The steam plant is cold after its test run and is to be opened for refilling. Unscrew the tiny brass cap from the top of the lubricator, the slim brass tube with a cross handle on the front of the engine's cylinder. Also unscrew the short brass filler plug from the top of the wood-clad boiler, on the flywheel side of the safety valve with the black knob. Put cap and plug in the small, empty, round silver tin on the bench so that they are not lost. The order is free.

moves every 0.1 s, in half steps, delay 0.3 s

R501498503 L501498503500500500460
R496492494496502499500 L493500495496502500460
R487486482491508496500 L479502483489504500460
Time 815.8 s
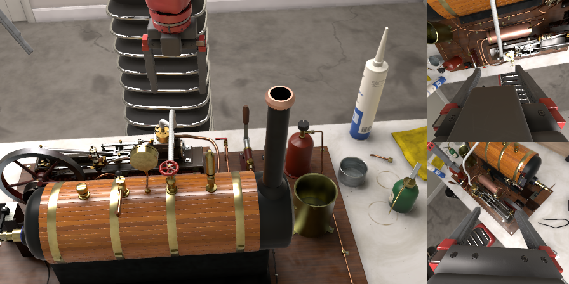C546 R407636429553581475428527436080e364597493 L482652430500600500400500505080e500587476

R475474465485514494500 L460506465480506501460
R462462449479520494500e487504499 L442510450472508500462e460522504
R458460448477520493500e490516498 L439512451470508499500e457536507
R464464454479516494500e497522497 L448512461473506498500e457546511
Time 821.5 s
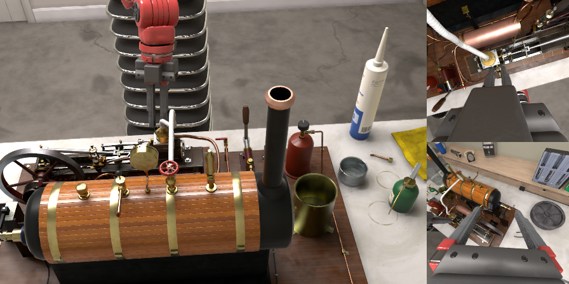C546 R389620409548562438415516450080e361605493 L468685439497593463400500509013e451637507

L504500500498420499500
L506498502499420502500
L506500502499420502497e489494479
L505500504499418502500
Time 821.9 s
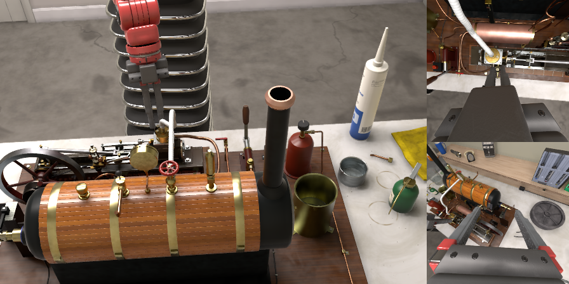C546 R388620409548562438415516450080e361605493 L467685439512593465405501469009e446638508

L506498502497418501500
L506498502498418499500
Re496498499 L505498504500422500500e515478454
R503496503 L505498504500442500500
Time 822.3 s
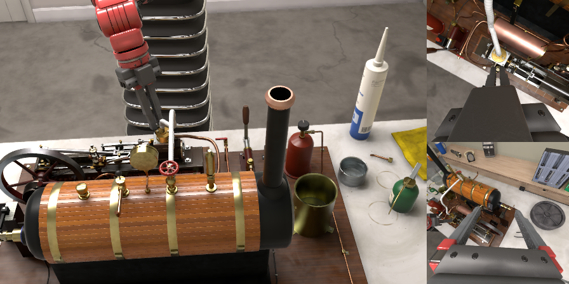C546 R389620409548562438415516450080e361605493 L468685439526593473427501432008e445637504

hold
L507498505497486501500
hold
L505498504
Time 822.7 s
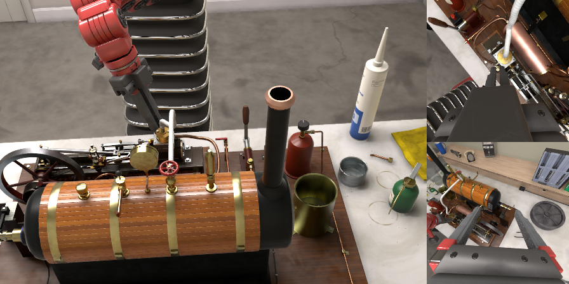C546 R389620409548562438415516450080e361604493 L468685439534593483454501411008e446635498

hold
hold
L503498503500500500500
hold
hold
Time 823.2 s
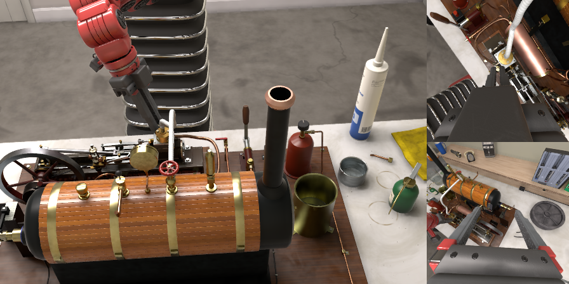C546 R388620409548562438415516450080e361604493 L468685439534593483456500410008e446635499

hold
L503498503500500500517
hold
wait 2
L501498503500504500500
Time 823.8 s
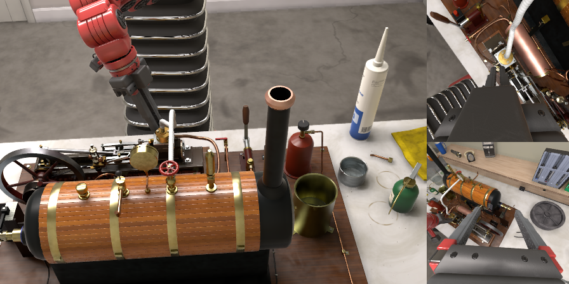C546 R389620409548562438415516450080e361604493 L468685439534593483456500410010e446635498

L501498503502522501500
L503498503502544501500
Re499500497 L503500503502564501500e493514536
L504498501500574500500
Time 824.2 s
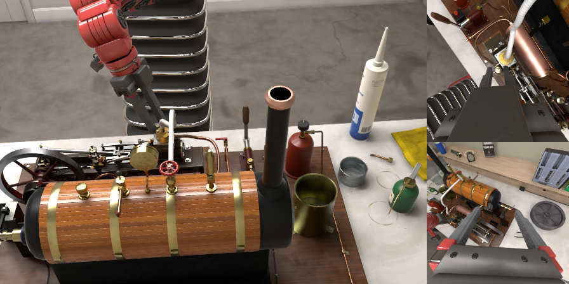C546 R389620409548562438415516450080e361604493 L468685439534593483455500411025e446635499

L504498501498578499500
L503498503498580499500
Re497498497 L504498501498580499500e511514521
L504496501498580499500
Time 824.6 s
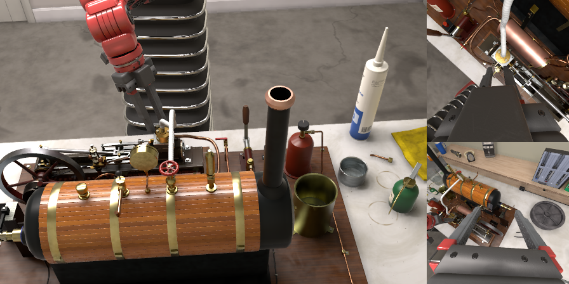C546 R389620409548562438415516450080e361604493 L468685439526593474429500429025e445636505

L504498501501582498500
L502496501500582500500
L500498500500582500500
L502496501498580499497
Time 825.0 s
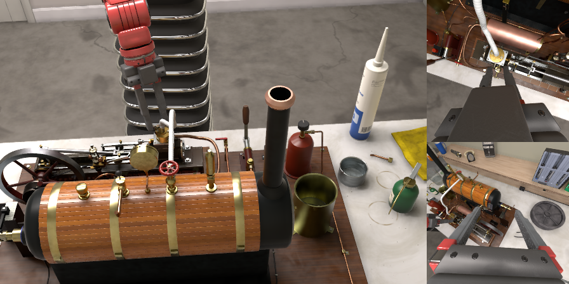C546 R389620409548562438415516450080e361604493 L468685439513593465407499464025e446638508

L499496502498562499500
hold
hold
L501498503500506500497
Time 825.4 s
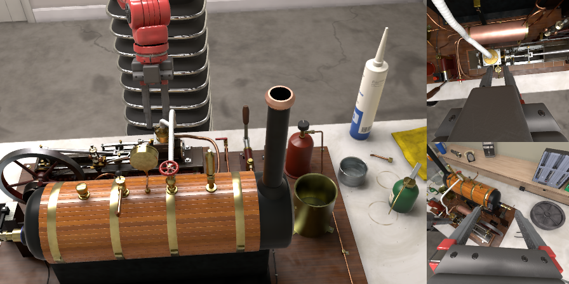C546 R389620409548562438415516450080e361604493 L468685439497593463400500507025e451638507

hold
L503498503500500500497
hold
L501498503500500500497
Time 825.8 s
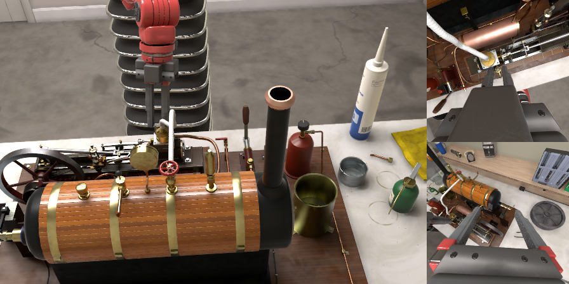C546 R389620409548562438415516450080e361604493 L467685439493593463402500518019e452638507

hold
L502498501500500500497
hold
L501498503500500500497
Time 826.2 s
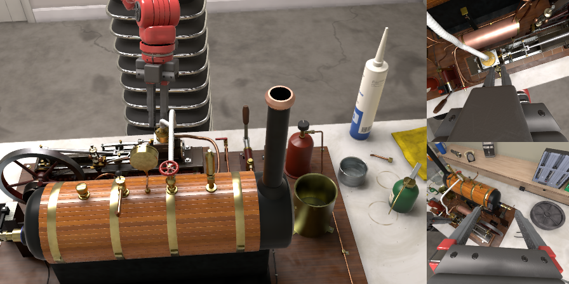C546 R389620409548562438415516450080e361604493 L468685439494593463402500518013e452638507

L501498503
L501498503500498500500
L501498503500480500500
L503498503500458500500
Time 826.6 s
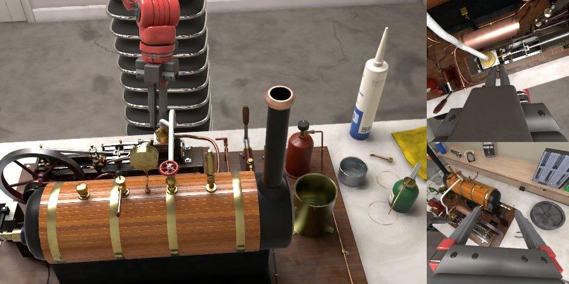C546 R389620409548562438415516450080e361604493 L468685439494593463402500518008e452638507

L503498503500438500500
L503498503500426500500
L503498503500420500500
L503498503499420502500
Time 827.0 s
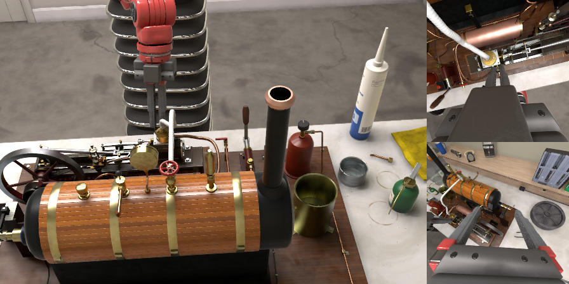C546 R389620409548562438415516450080e361604493 L468685439500593463400500502008e450638508

L503498503499418502500
Re497498497 L503500503499418502500e489496479
L505498504500418500500e491488473
L505498504498420499500
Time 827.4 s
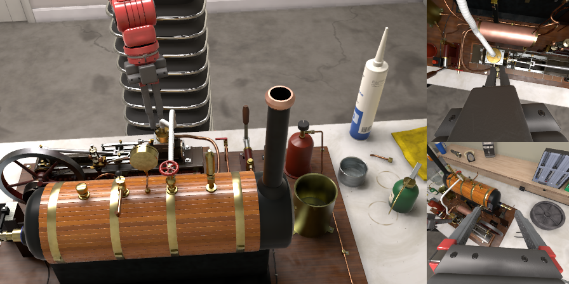C546 R389620409548562438415516450080e361605493 L468685439515593466408500461008e446639507

L505498504500420500500
Re499500497 L505498504499420502517e516478453
L505498504499438502500
L505498504497462501500
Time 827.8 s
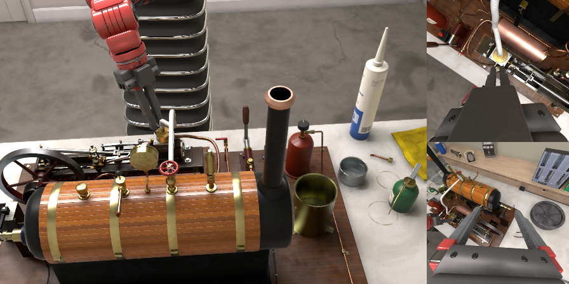C546 R389620409548562438415516450080e361605493 L468685439528593475433501426008e444637503

hold
hold
L501498503500518500500
L499498502500542500500
